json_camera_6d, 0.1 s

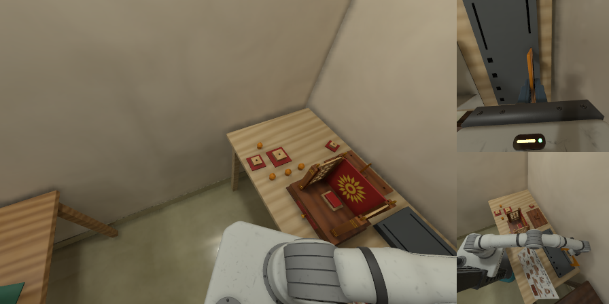R 913 417 509, 0 59 81, 92 -32 23, 9. Base. Camera 819, 0 -59 -81
{"arm": {"position": [0.913, 0.417, 0.509], "rotation": [-0.399, -0.739, 0.543, 0.917, -0.324, 0.233], "gripper": 0.009}, "base": [0.000, 0.000, 0.000]}

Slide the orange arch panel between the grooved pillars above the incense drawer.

{"arm": {"position": [0.913, 0.417, 0.509], "rotation": [-0.399, -0.739, 0.542, 0.917, -0.324, 0.233], "gripper": 0.000}, "base": [0.000, 0.000, 0.000]}
